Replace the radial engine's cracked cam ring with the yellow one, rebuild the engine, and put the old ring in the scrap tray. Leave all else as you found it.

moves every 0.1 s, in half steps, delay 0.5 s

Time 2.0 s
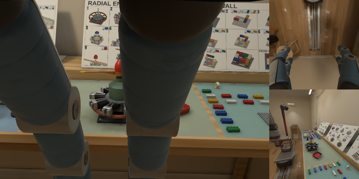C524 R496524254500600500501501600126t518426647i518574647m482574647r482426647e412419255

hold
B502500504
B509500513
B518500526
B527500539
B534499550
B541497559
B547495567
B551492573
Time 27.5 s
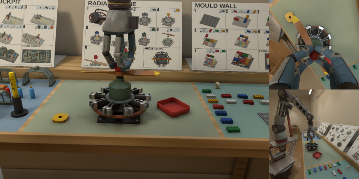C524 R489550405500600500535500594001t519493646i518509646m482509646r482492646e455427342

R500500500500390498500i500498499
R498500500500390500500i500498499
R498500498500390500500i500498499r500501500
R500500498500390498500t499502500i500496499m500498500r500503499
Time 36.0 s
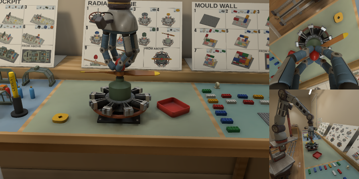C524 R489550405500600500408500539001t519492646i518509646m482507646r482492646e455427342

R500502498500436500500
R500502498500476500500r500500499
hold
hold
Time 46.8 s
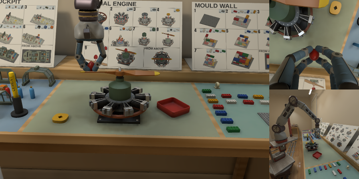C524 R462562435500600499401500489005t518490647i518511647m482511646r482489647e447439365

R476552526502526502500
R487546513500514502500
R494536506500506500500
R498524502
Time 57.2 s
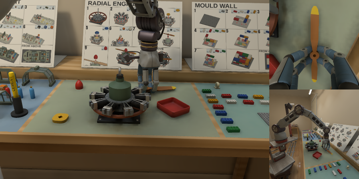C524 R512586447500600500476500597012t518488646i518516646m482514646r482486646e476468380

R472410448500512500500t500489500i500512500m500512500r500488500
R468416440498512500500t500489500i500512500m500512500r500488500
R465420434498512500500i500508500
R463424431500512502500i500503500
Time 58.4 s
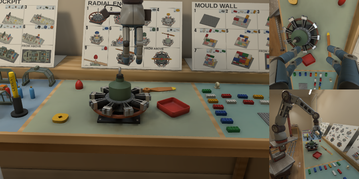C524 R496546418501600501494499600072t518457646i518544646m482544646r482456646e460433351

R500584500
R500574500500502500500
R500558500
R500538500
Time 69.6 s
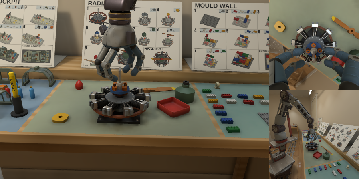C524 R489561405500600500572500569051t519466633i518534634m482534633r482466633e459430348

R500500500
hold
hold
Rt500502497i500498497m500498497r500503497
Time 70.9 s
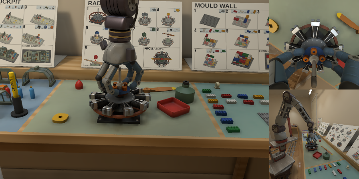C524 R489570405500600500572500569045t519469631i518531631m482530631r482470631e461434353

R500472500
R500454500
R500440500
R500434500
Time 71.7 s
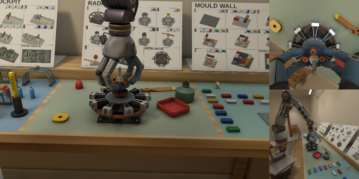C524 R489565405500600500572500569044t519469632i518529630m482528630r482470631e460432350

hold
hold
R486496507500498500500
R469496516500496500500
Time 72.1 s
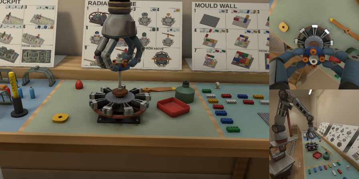C524 R489552405500600500572500569044t519469632i518529630m482528630r482470631e456427343

R448506528500492500500
R433520537500490500500
R427536541500488500500
R429550541500488500500
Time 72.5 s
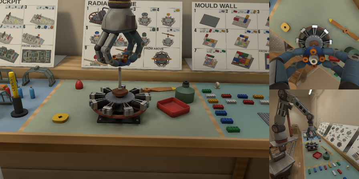C524 R489549405500600500572500569044t519469632i518529630m482528630r482470631e455426341

R433562539500488502500
R436568535502486502500
R442574532502486500500
R446578528500488500500
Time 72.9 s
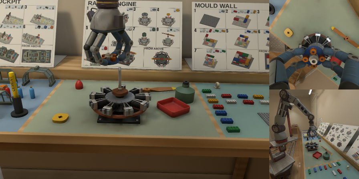C524 R479551411500600500568500573044t519469632i518529630m482528630r482470631e451427345

R456582523500488502500
R465582519502488502500
R481570511502492500500
R492554505
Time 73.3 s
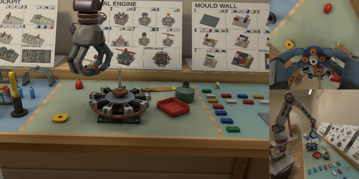C524 R465563419500600500561500579044t519469632i518529630m482528630r482470631e448433356

R500536502
R500524500
R500512500
hold
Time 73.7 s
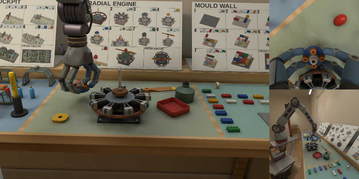C524 R455581424500600500553500585044t519469632i518529630m482528630r482470631e445442369

hold
R500502498t500503499i500494498m500495498r500506498
R500500498t500501500i500499500m500499500r500501500
Rt500499501i500501500m500501500r500499500
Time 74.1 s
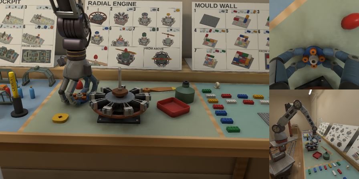C524 R454590425500600500552500585044t519469632i518529630m482528630r482470631e445448375

R500498500
Rt500499502i500501500m500501500r500499500
R500496500t500499502i500501500m500501500r500498500
R500494500t500495506i500504503m500504502r500495504
R500492500i500504504m500504503r500496504
R500478500t500496503i500504505m500505505r500496505
R502460498500498500500t500496501
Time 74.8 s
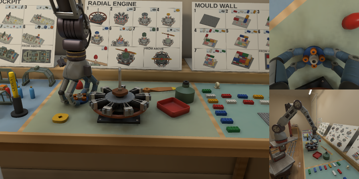C524 R454589425500600500552500585046t519468633i518531631m482530630r482469630e445448375

R510434495500490500500t500500498
R523416488500482500500t500502497
R539410479500476500500t500502498
R554414470498472500500
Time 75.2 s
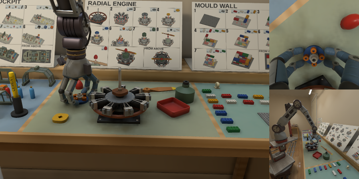C524 R454588425500600500552500585055t519464638i518535634m482534633r482465634e445447374

R564420465498472500500
R569424463500472500500
R573432461500470500500
R577438458500470498500
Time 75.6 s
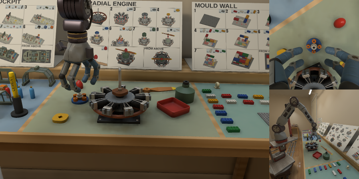C524 R457573423500600501544499590056t519464636i518536636m482536636r482463636e445439366

R577450458498472498500
R573466459498476498500
R552504472500482500500
R529540484500488500500
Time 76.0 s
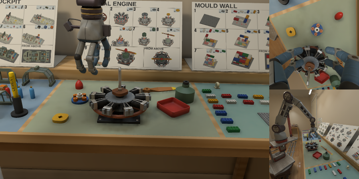C524 R471556416500600501524499597056t519464636i518536636m482536636r482463636e449430351

R512572495
R504582498
R500582500
R500572500
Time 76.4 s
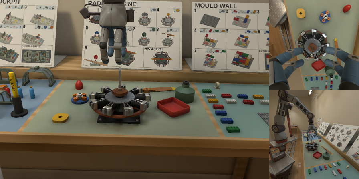C524 R487547407500600500504500600056t519464636i518536636m482536636r482463636e453426341

R500556500
R500538500
R500518500
R500506500
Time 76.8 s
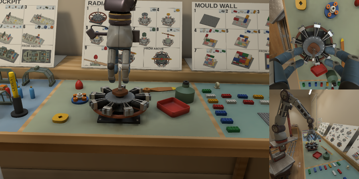C524 R489562405500600500500500600056t519464636i518536636m482536636r482463636e458430347

hold
hold
hold
Rt499503495i500497495m500496495r500504495
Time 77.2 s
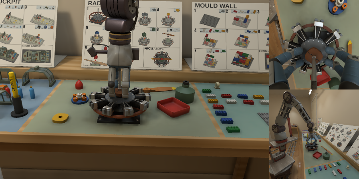C524 R489573406500600500500500600056t519464636i518536636m482536636r482463636e462435354

Rt499506494i500493494m500493494r500507494
Rt500509496i500491496m500490496r500510496
Rt500508498i500490498m500490498r500510498
Rt500506500i500489500m500489500r500511500
Rt500504500i500489500m500490500r500511500
Rt500504500i500495500m500495500r500505500
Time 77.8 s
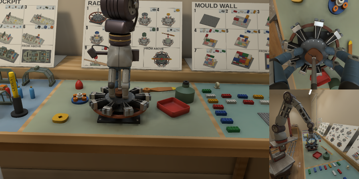C524 R489573406500600500500500600051t518466633i518534634m482533633r482466634e462436355

Ri500500499m500499500r500500499
Rt500499499i500496498m500497499r500504498
Rt500501498i500492496m500493497r500508496
Rt500502498i500490496m500491496r500510496
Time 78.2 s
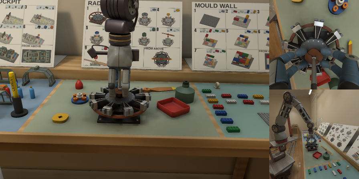C524 R489573406500600500500500600031t518476631i518522631m482522630r482478631e462436355

hold
R500494500t500503499
R500480500
R500460500i500490496
R500444500t500504498r500511495
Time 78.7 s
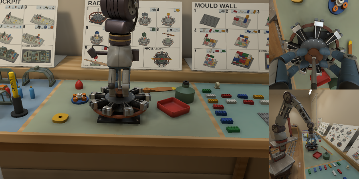C524 R489573406500600500500500600028t518477630i518521631m482519631r482479631e462436355

R500432500m500491496
R500428500
R498434500r500511495
R498448500i500489494r500512494
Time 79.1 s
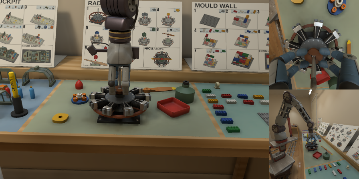C524 R489570406500600500500500600028t518477630i518521631m482519631r482479631e462435354

R500466500t500501500i500488494m500498499r500513494
R500484500t500501500i500487494
hold
hold
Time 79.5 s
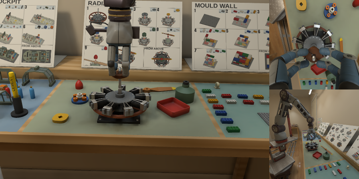C524 R489555406500600500501500600025t518480628i518521631m482512628r482479631e457429346

hold
R498500506
hold
hold
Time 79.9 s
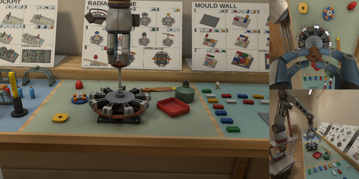C524 R489549406500600500501500600023t518481628i518521631m482509627r482479631e455426342

hold
R493498515500502500500
R486496533500506500500
R476504558500510500500
R470518576500514500500
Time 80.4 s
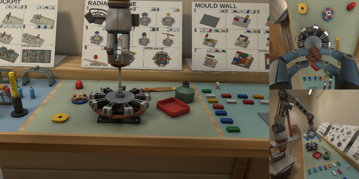C524 R489549406500600500501500600023t518481628i518521631m482509627r482479631e455427342

R466536585500516500500
R466548583500518500500
R468558579502518500500
R471562574502518500500
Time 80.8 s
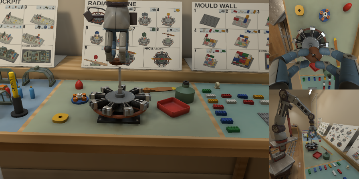C524 R487549411500600500504500600023t518481628i518521631m482509626r482479631e455427344

R473568568502518500500
R473574566502516500500
R474576560500516500500
R480578550500516502500
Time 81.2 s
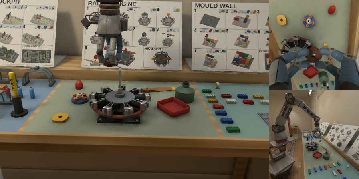C524 R480557429500600499516501599023t518481628i518521631m482509626r482479631e454435358

R486568533502512500500
R495556516502506500500
R498538504502502500500
R500526500
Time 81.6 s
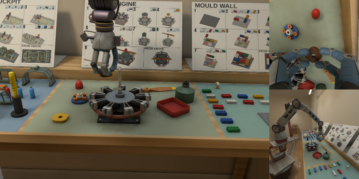C524 R474572444500600500529500596023t518481628i518521631m482509626r482479631e454448373

hold
R500504500
hold
hold
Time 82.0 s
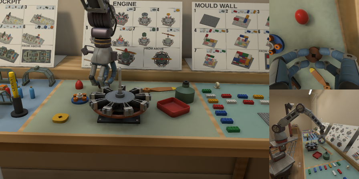C524 R471586450500600499536501593023t518481628i518521631m482509626r482479631e454459383

Ri500488494
Rt500498501i500493496m500505502r500508496
R500500500t500492502i500502498m500514503r500498498
Rt500489503i500509499m500519503r500492499
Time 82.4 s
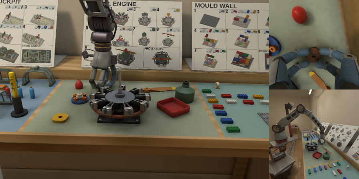C524 R471588450500600500536500593023t518481628i518521631m482509626r482479631e454461384

Rt500491503i500510500m500516503r500490500
hold
Ri500503500
R500498500t500500499r500499500
Rm500501500
R500498500
